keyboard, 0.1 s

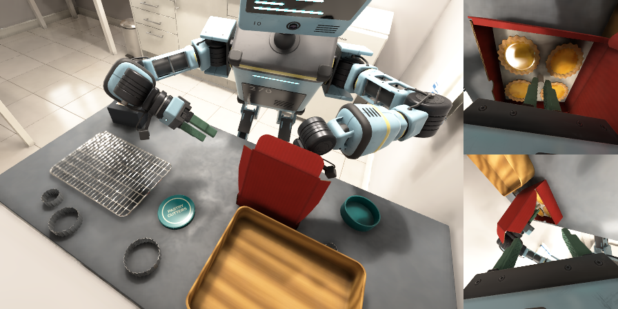R -43 442 459, 83 53 -17, -37 74 56, 82. L 176 575 388, -22 97 -4, -56 -16 -82, 13. Base. Camera 628, 4 75 66, 100 -6 0

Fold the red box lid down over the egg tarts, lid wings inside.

L> f1 s1 x13
